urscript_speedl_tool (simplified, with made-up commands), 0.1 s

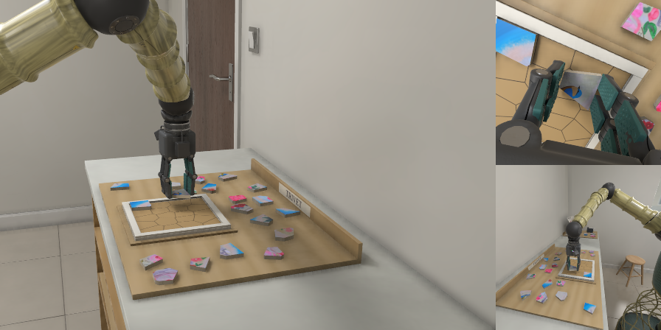R -169 470 1332, -1 100 1, 90 0 43, 45. Camera 1342, 0 29 96, 100 -2 0

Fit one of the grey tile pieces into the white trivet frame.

speedl(in_tool([-0.190, 0.119, 0.031, 0.02, 0.00, 0.33]), a=5)
rq_move(160)
